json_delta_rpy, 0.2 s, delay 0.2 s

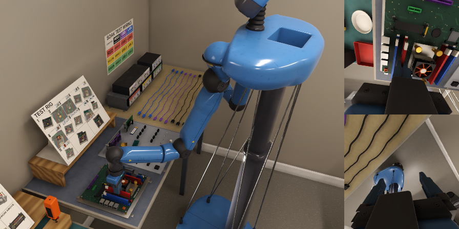R 360 -411 95, 0 0 -100, -29 -96 0, 94. L 336 578 73, 0 0 -100, 24 -97 0, 5. Base. Camera -344 1247 1178, 42 -70 -58, -83 -55 5

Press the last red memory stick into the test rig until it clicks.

{"left": {"position": {"x": -0.9, "y": -0.2, "z": -6.0}, "grip": 0.00}}
